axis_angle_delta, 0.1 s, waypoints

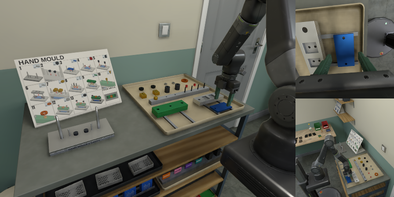R 417 -148 59, 0 0 -100, -100 -1 0, 69. Base. Camera -113 575 499, 77 -42 -48, -46 -89 3

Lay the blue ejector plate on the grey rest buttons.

position: -0.1 -0.1 -0.6
base: 0.0 0.0 -0.1
